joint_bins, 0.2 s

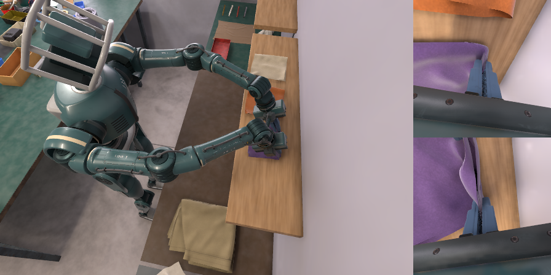R joints 99 4 -95 37 93 -62 -59, 722 -41 1174, 50 21 -84, 86 0 51, 3. L joints 100 7 -95 41 89 -64 -56, 719 62 1176, 51 -15 -85, 86 1 51, 3. Torso joints 499. Base. Camera 526 -489 1929, -9 52 -85, 99 17 0

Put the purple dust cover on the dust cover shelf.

128 128 128 128 127 129 128 10 127 126 129 122 129 128 125 9 128 128 128 128
